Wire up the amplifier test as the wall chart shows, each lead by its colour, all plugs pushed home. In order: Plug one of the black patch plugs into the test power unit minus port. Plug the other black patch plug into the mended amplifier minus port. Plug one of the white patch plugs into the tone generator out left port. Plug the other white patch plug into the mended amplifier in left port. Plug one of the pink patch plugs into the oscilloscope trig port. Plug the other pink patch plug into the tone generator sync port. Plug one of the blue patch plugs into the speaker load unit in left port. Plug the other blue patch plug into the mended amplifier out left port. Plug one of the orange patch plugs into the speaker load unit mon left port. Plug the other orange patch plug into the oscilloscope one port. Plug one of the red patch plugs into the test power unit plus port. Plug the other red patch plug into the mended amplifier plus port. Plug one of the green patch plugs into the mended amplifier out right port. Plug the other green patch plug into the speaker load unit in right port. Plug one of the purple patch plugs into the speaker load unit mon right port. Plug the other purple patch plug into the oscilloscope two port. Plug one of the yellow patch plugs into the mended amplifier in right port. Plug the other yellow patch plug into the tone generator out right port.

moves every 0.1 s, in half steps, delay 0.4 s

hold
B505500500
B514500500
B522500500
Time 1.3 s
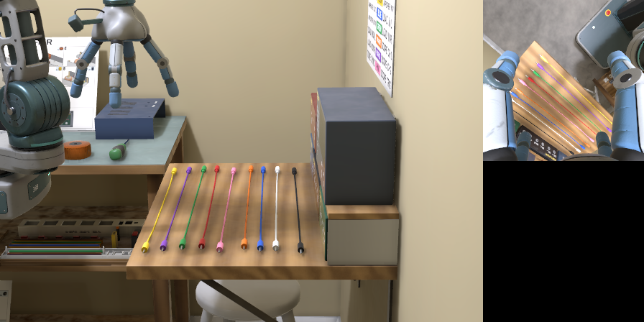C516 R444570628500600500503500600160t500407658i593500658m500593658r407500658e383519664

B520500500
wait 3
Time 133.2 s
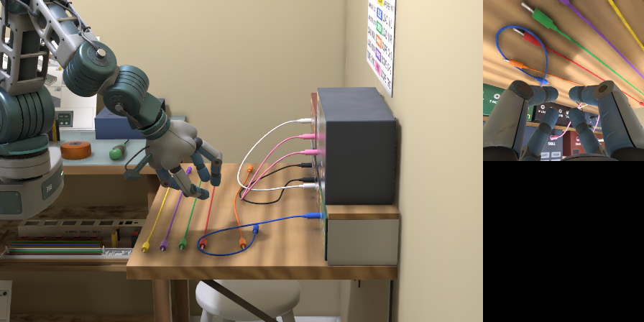C516 R480619629548580537501458591029t500476657i524500657m500524658r476500657e403522631

B501500500
B510500500
B524500500
R504502500 B538500500
B546500500
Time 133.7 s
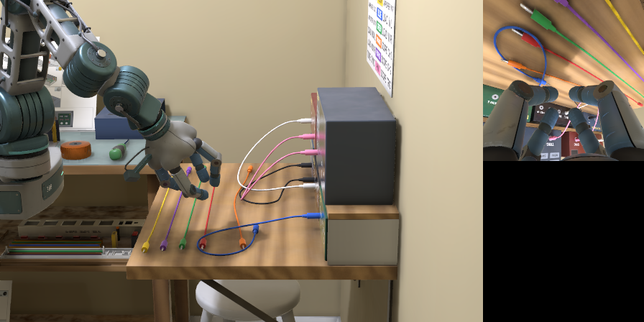C516 R479619629548580537501457590029t500476657i524500657m500524658r476500657e403522631

B545500500
B537500500
B523500500
hold
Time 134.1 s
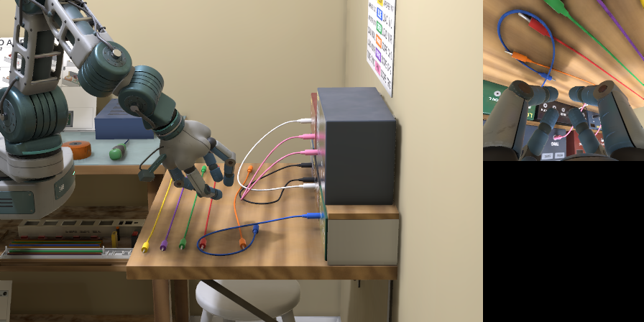C516 R489619629548580537501457590029t500476657i524500657m500524658r476500657e413522630

hold
hold
hold
R502506499500484500500
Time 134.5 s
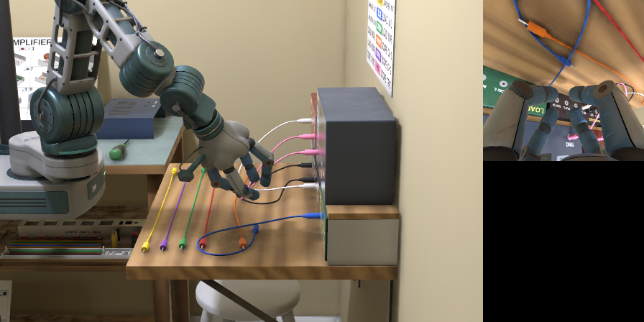C516 R505619628547580537501457590029t500476657i524500657m500524658r476500657e428522630

R501508497500468500500
R504512496500462500500
R504512500500462500500
R503512501500462500500
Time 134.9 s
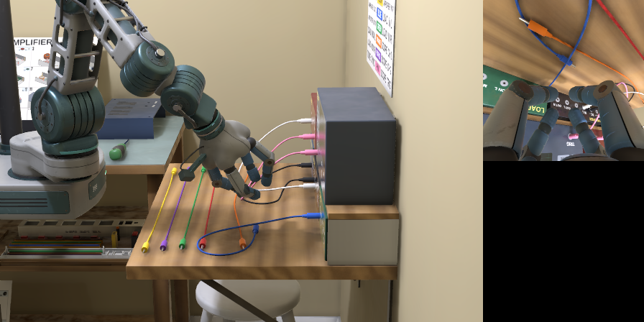C516 R505619628547580537501457590029t500476657i524500657m500524658r476500657e428522630

R504512498500462500500
R504512498500462500500
R504512500500462500500
R504512500500462500500
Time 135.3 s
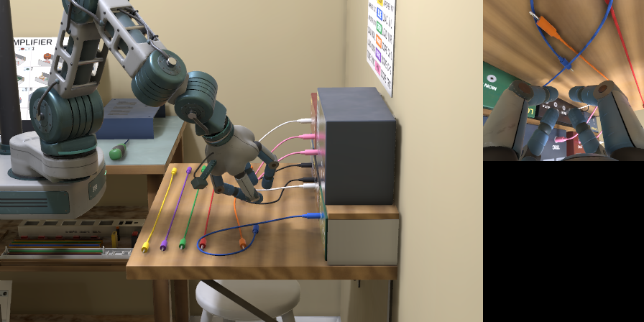C516 R505621628537580547479458588029t500476657i524500657m500524658r476500657e435526622

R504512498500462500500
R504510498500462500500
R504510500500466500500
R503508501500478500500
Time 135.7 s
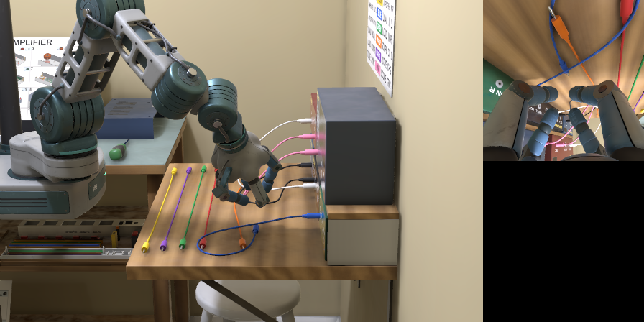C516 R505623628522580556455458579029t500476657i524500657m500524658r476500657e443533616

hold
hold
R500500500
hold
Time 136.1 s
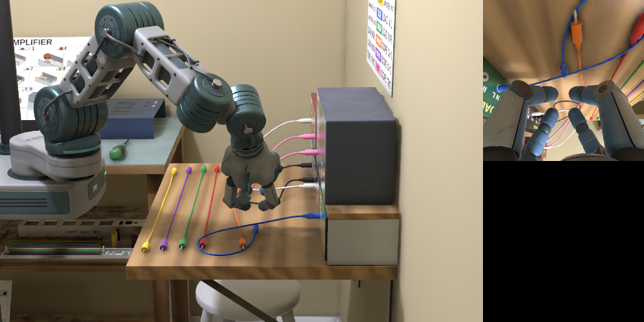C516 R506626628506580559435458564029t500476657i524500657m500524658r476500657e451541612

hold
hold
R501522506
R500544513
R499550512
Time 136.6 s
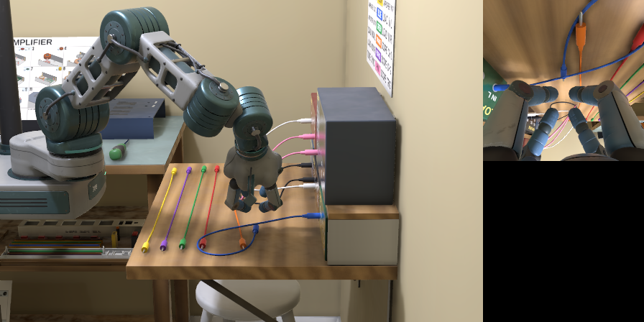C516 R506626628504580560433458561029t500476657i524500657m500524658r476500657e452543612

R501542506500500500500
R501530502
R500522500
R500516500
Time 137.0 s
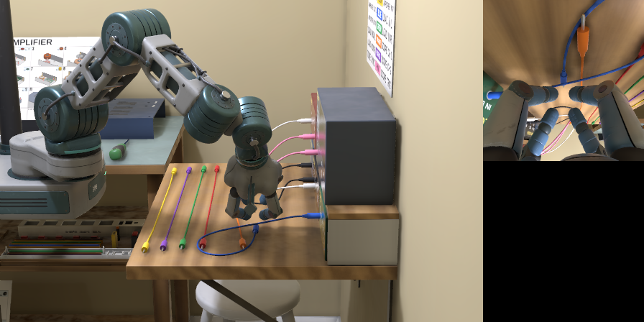C516 R506632630504580560433457561029t500476657i524500657m500524658r476500657e453543612

R500514500
R500512500
R498512501t500499501i504500502
Rt500497501i499500502m500494500r505500500
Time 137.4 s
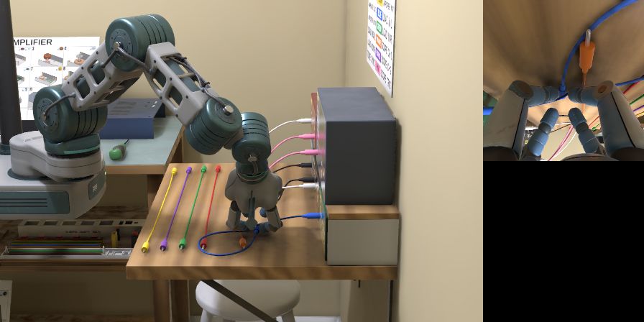C516 R506638630504580560433457561029t500476657i522500656m500524658r476500657e455546611

Ri499500502
Ri499500502m500494500
Rt500497502m500498499
Rt500502500i495500498m500492496r507500497
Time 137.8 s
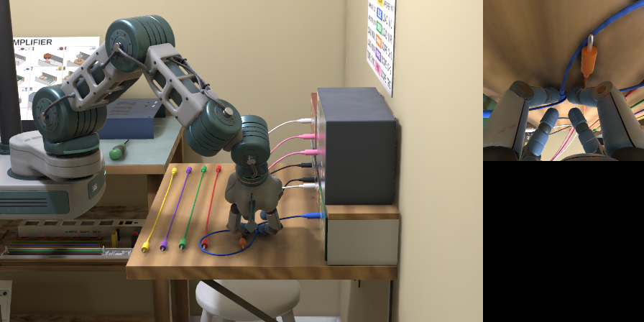C516 R506639630504580560433458561026t500479656i520500656m500524658r476500657e455546611

Rm500492496
Rt500502500r507500497
Rt500501500
Ri496500498
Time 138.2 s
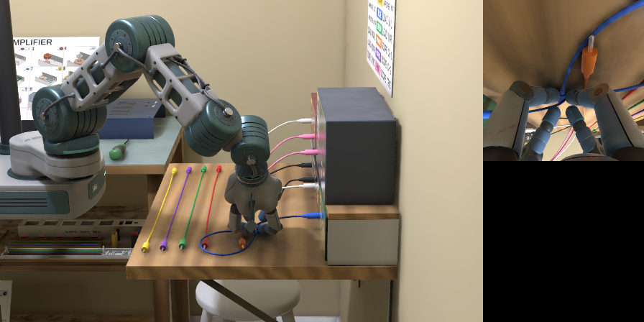C516 R506639630504580560433458561020t500479656i517500657m500518658r481500657e455546611

hold
Rt500501500
hold
hold
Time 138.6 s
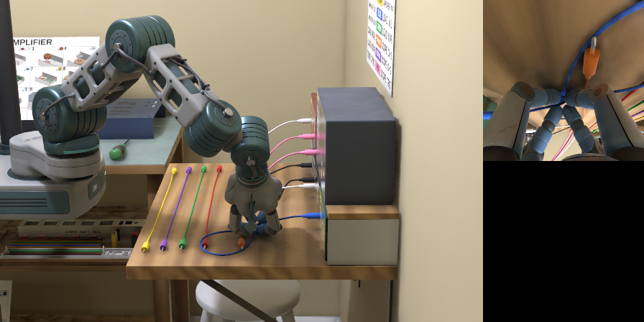C516 R506639630504580560433458561011t500481655i515500655m500511654r486500655e455546611

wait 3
R499500503
R499492503
R499482503
R498474501i497500499m500499500r502500499
R500468500t500502499i496500499m500497499r504500498
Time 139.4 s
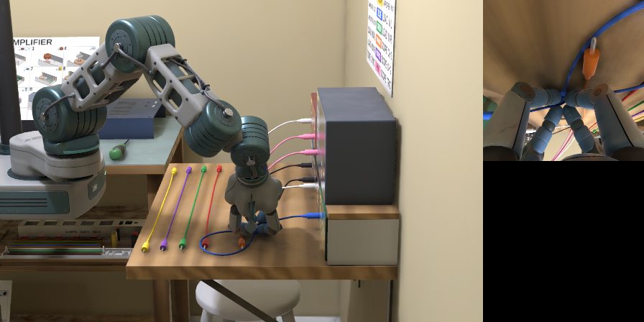C516 R506640630504580560433458561010t500481655i515500655m500511654r486500655e455546611

R500464500t500502499i496500498m500496498r505500498
R500470500t500500502i501500503m500501503r500500503
Ri501500503r499500503
Rt500500503r500500503
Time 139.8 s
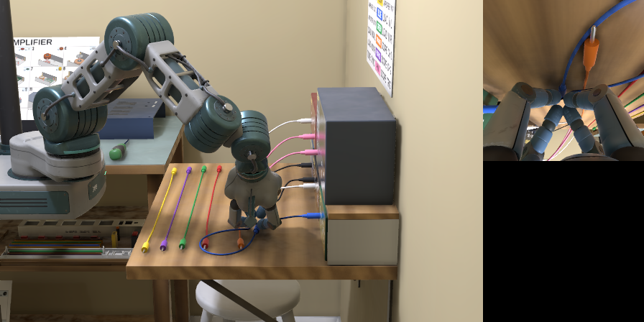C516 R506636630504580560433458561010t500482655i513500654m500511654r487500655e454545612

R500500500t500503501i497500501m500497501r504500501
Rt500505500i495500500m500496500r505500500
Rt500506500i495500500m500495500r507500499
Rt500505500i494500500m500494500r507500499
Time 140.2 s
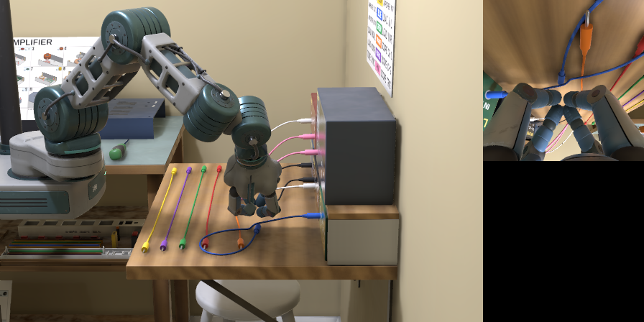C516 R506631630504580560433458561010t500482657i514500657m500512656r486500657e453543613

Rt500501500i498500499m500499499r502500499
Rt500489499i512500498m500513498r488500498
Ri512500498m500513498
hold
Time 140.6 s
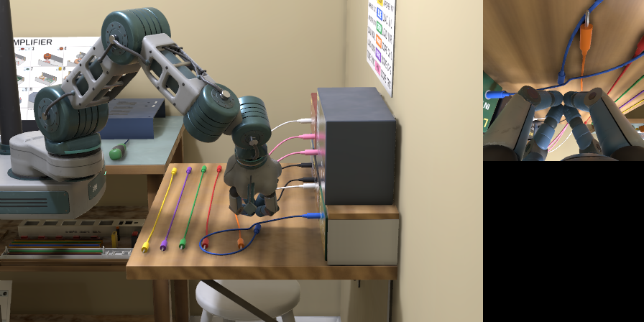C516 R506631630504580560433458561006t500486658i512500658m500511658r488500659e453543612

hold
hold
Rr499500500
hold
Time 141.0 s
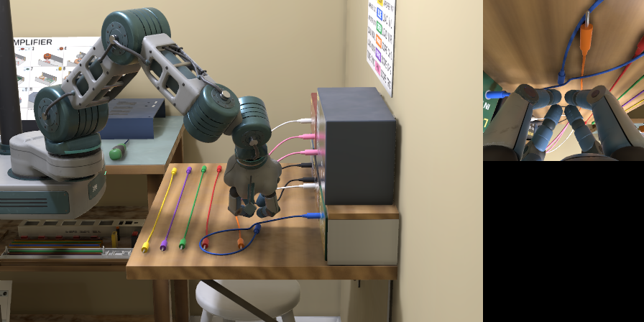C516 R506631630504580560433458561014t500483658i516500658m500515658r485500658e453543612

hold
R501494497
R499484494
R498480492
R498480492
R499484494
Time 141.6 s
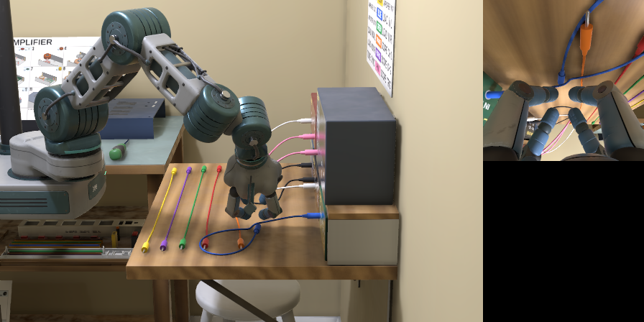C516 R506631630504580560433457561028t500476657i524500658m500524658r477500657e453543612

R501492497
hold
R500500500
hold
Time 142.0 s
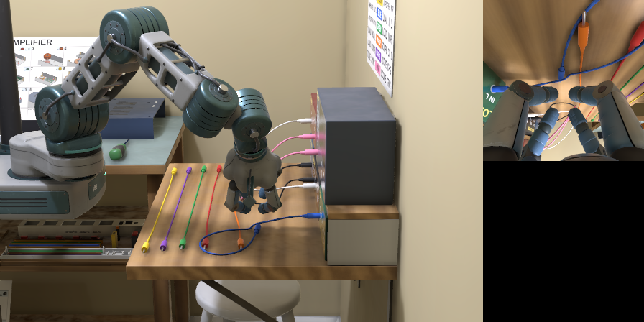C516 R505627628504580560433458561028t500476657i524500658m500524658r477500657e452542612

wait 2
R503522510500508500500
R505544515500516500500
R504550513500514500500
R503542505
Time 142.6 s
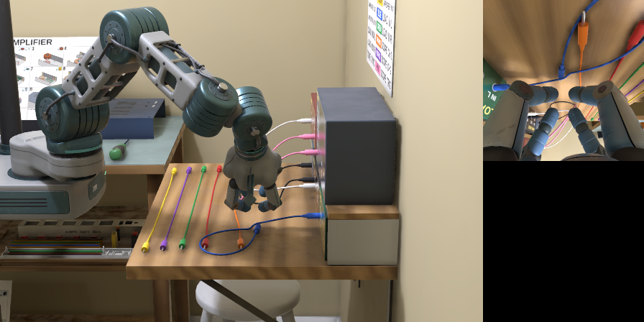C516 R505626628504580560433458561028t500476657i524500658m500524658r477500657e452543612

R501532502
R500522500
R500516500
R500512500
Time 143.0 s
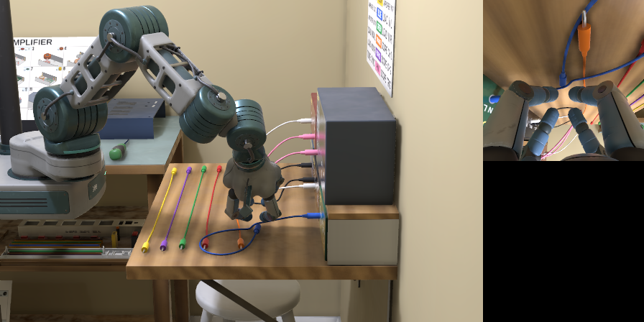C516 R506633630508580560438457566028t500476657i524500658m500524658r477500657e452542612

R500510500
R498512501
Rt500503501i497500501m500495500r505500500
hold
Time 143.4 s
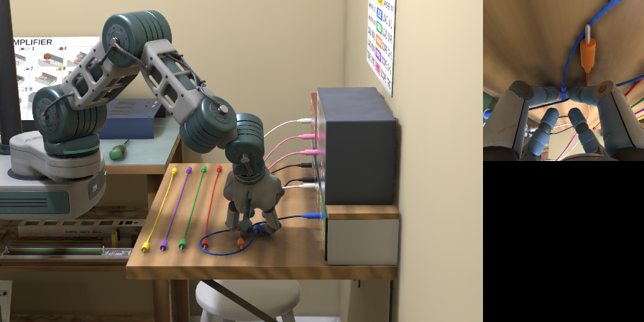C516 R506638631509580560438457566028t500476657i523500657m500524658r477500657e453544612

Rm500495500r505500500
Rt500498501i502500501m500498500r501500500
Rt500508496i487500493m500484492r516500492
Rt500518490i473500483m500471482r529500482
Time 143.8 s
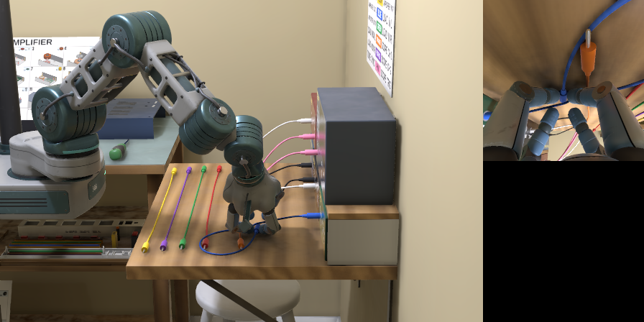C516 R506639630509580559438458566024t500480656i520500656m500523658r477500657e453544612

Rt500523486i466500476m500466475r535500475
Ri468500478m500475481r526500480
Rt500518490i471500481m500476483r525500482
Rm500477483
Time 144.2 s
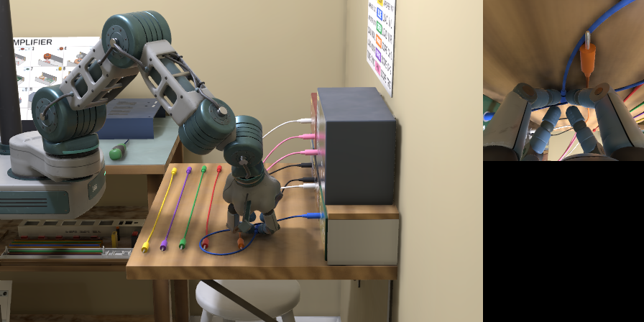C516 R506639630509580559438458566015t500482656i517500656m500517657r483500657e453544612

Rt500518489i470500479m500475482r526500481
Rt500520487i469500477m500474480r527500479
hold
hold
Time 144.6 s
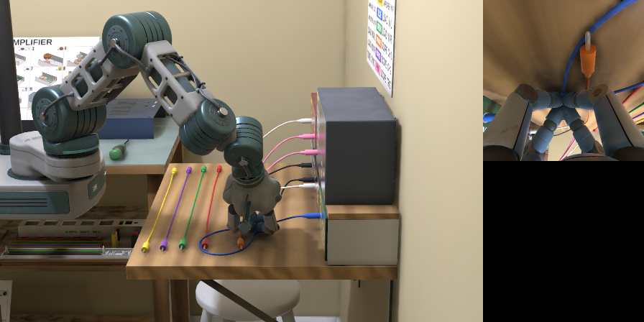C516 R506640630509580559438458566002t500487654i513500654m500508652r491500653e454544612

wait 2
R502502504
R502494504
R499484503
R498476501t500518489i471500479m500476482r525500482
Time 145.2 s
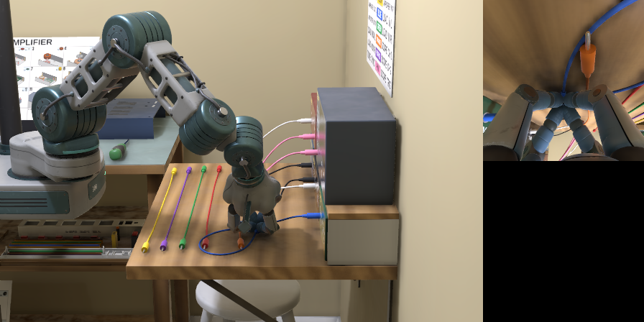C516 R506640630509580559438458566002t500487654i513500654m500508652r491500653e454544612

R500472500t500513493i478500486m500483489r518500488
R500466500t500508496i486500492m500491495r510500494
R500464500t500507497i487500493m500492496r509500495
R500472500m500491495
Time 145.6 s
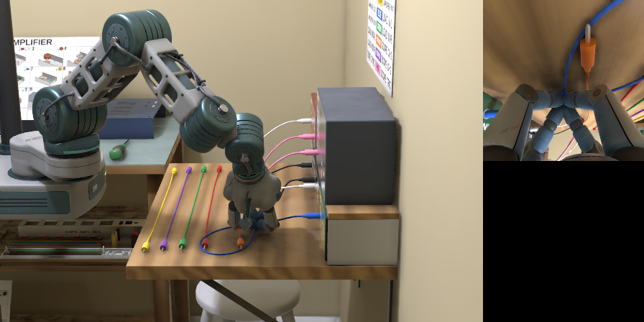C516 R506638631509580559438458566002t500487654i513500655m500508652r491500653e453544612

R501484502r510500494
hold
R500498500
hold
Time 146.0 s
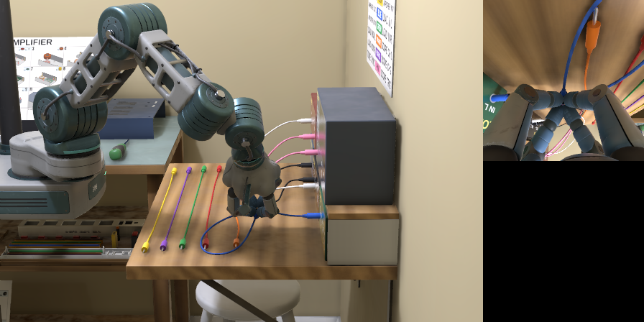C516 R506631631509580559438458566004t500486655i513500655m500509653r490500653e451541613

hold
hold
hold
hold
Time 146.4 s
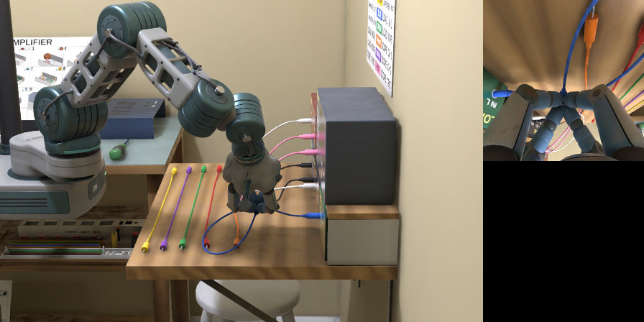C516 R506629631509580559438457566004t500486655i513500655m500509653r490500653e451540614

hold
R501472502
R503446505500504500500
R504436513498516501500
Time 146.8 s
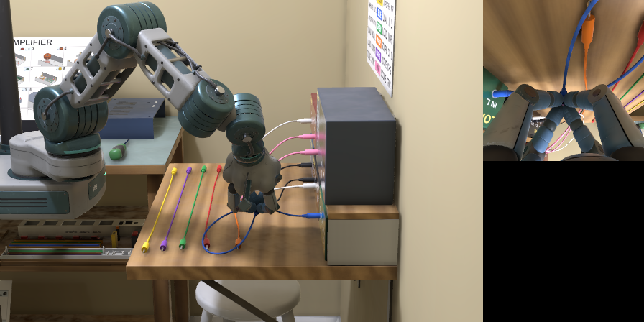C516 R506629631509580560438457566004t500486655i513500655m500509653r490500653e451540614

R505442520498528501500t500508496i486500492r511500494
R506446526498536501500t500509495i484500491m500488493r513500493
R507452528498538501500t500512493i480500488m500485490r517500490
R509460531498538501500t500514492i476500485m500481487r520500487
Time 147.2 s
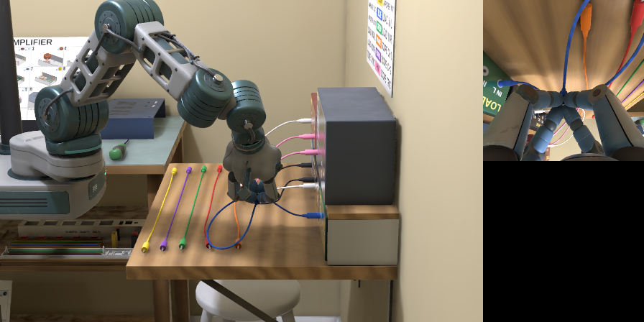C516 R507622631510580559440458568004t500486655i514500655m500509653r490500653e450538615

R511472530496538502500t500517490i473500482m500478484r523500484
R510482529496538502500t500519488i470500479m500475482r526500481
R509488527499536503500t500522486i467500475m500472478r529500477
R508492525499536503500
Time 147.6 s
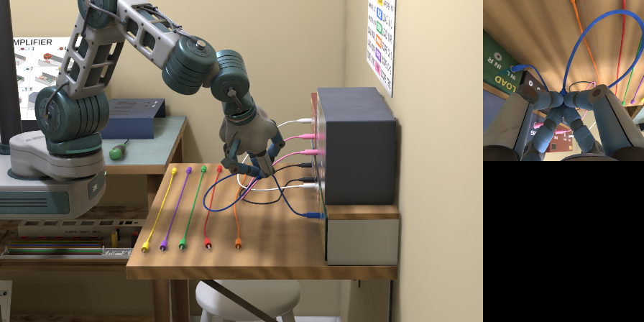C516 R509611637524581553460459582004t500486655i514500655m500509653r490500654e441528624

R508494525496538502500
R509496527496538502500
R510500529497538504500
R509504527497538504500
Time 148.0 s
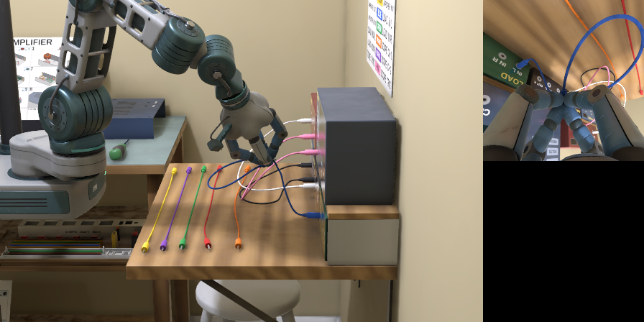C516 R512608642536582543485459590003t500486655i513500655m500508653r491500653e433522635

R509506527496538502500
R509512527496538502500
R510522529499538503500
R512544532499538503500
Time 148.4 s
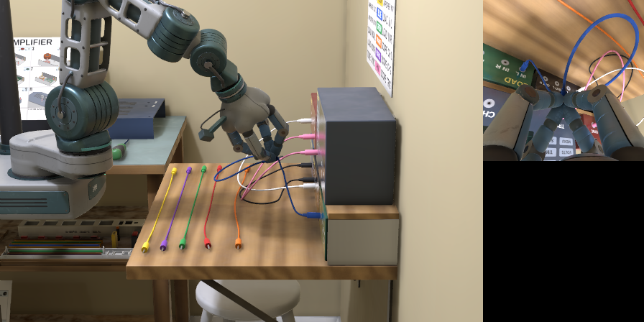C516 R514608647545584530512461591002t500487655i513500655m500508653r491500653e427519645

R512564534499538503500
R513576531497536504500
R517574525497534504500
R522562518499528503500
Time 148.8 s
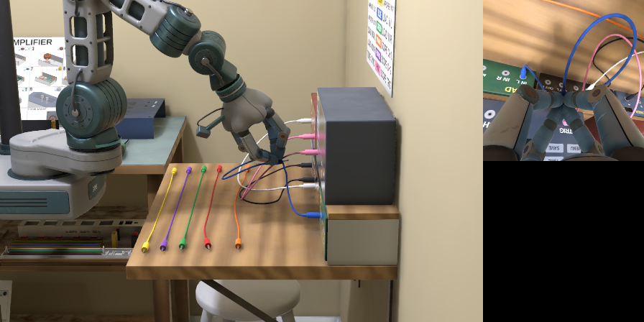C516 R516612653550585516537462585002t500487655i513500655m500508653r491500653e424518655

R529546513499518503500
R534532505
R534522501
R522512500t500517490i473500482m500478485r523500484
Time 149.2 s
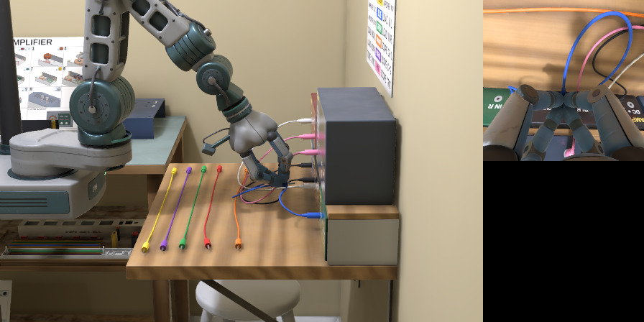C516 R520627658551586503558464573002t500487655i513500655m500508653r491500653e435519662

R511504499t500511494i481500488m500486491r515500490
R503500501t500508496i486500492m500491495r510500494
hold
hold
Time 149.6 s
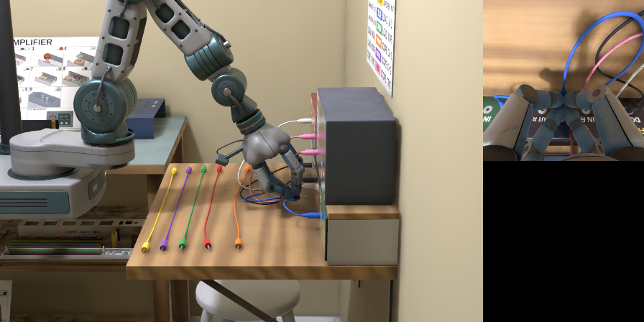C516 R526633659550587500562465570002t500487655i513500655m500508653r491500653e447521664

hold
hold
hold
hold
R508500498
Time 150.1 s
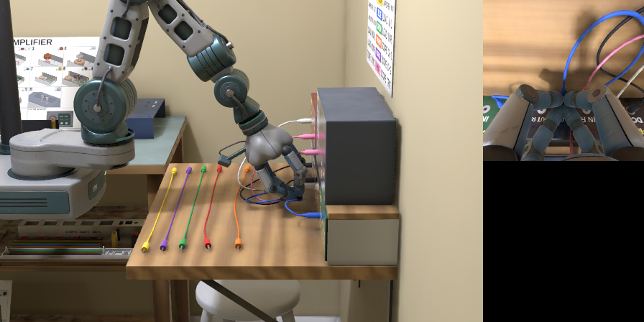C516 R527633659550587499562465570004t500486655i513500655m500509653r490500654e449521664

R515500499
R515500499
R512500501
R509500500
R509500500
R509500500
R509500500
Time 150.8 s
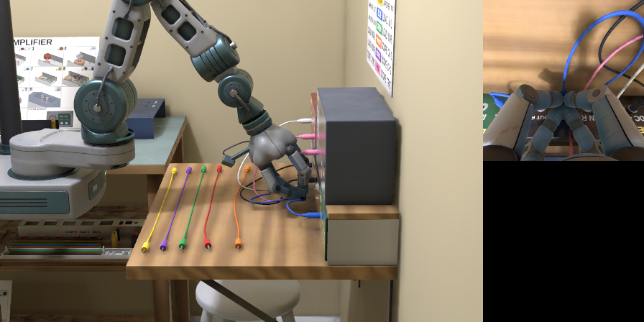C516 R529633659550587500562465570003t500487655i513500655m500509653r490500654e450522664

R509500500
R509498500
hold
Rt500511494i482500489m500486491r515500491
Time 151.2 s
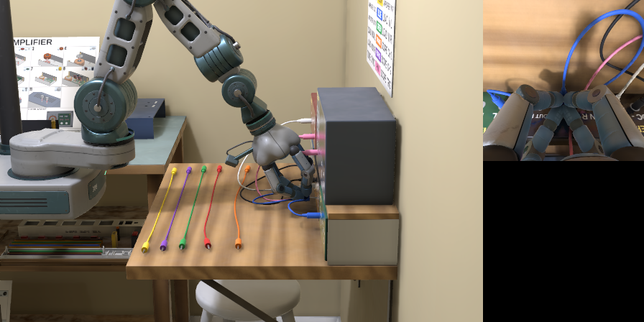C516 R531633659550587500562465570003t500487655i513500655m500509653r490500654e451522664

Rt500513492i478500486m500482488r519500488
Rt500516490i475500483m500479485r522500485
Rt500518489i471500480m500476483r525500482
R506498499501500497500t500522486i467500475m500472478r530500477
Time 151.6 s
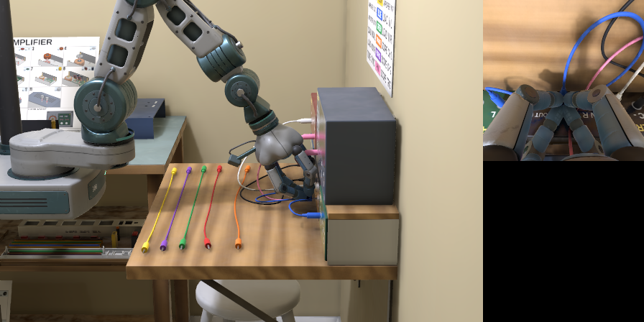C516 R532633659550587499562465570003t500486655i513500655m500509653r490500654e452523664

R511496499500500496500
R513496500500500487500r529500477
R513496500498500474500
R512498501498500465500
R516496501500500460500
R522498500499500458500
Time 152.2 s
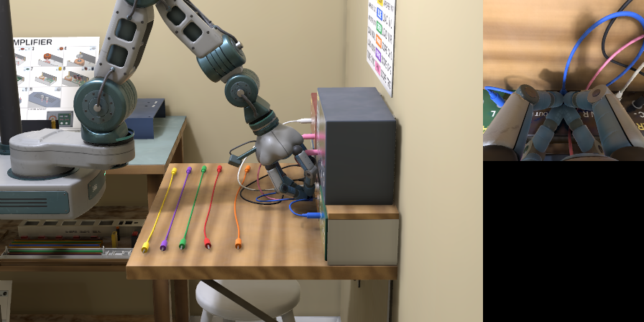C516 R533633659550586500562464570003t500486655i513500655m500508653r491500653e452523664

R524498499500500460500
R522498500500500469500
R524496499499500480500
hold
